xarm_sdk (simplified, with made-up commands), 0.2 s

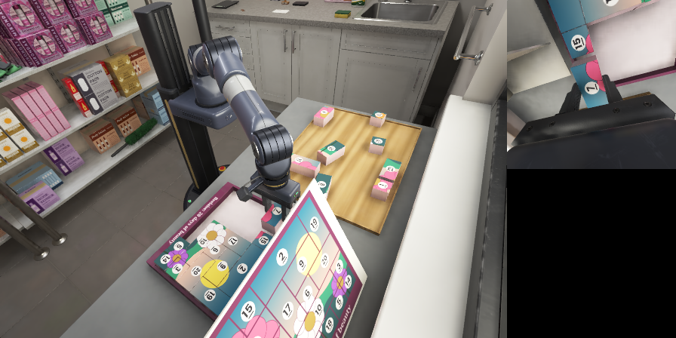R 611 -395 85, 0 0 -100, -100 4 0, 42. Base. Camera 845 -746 653, -46 56 -69, 83 56 -10
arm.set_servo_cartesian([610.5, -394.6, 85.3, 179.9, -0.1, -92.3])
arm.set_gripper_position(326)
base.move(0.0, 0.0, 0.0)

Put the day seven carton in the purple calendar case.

arm.set_servo_cartesian([610.1, -396.5, 75.2, 180.0, -0.1, -92.3])
arm.set_gripper_position(251)
base.move(0.1, 0.0, 0.0)
